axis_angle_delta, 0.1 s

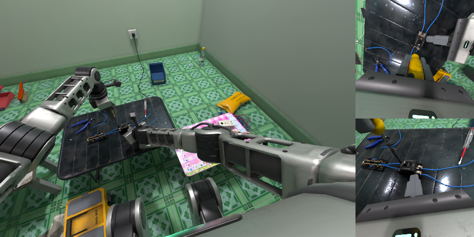R 568 120 301, 67 43 -60, 54 -84 0, 0. L 599 179 410, 1 0 -100, -95 -32 -1, 27. Base. Head -15 50. Camera 114 -19 889, 62 -16 -77, -25 -97 0

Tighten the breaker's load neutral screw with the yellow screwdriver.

right position: 0.0 0.0 0.0
left position: -0.3 0.1 -0.6; rotation: 0.00 0.00 -1.00 8.0; gripper: 0.0
base: 0.0 0.0 0.0
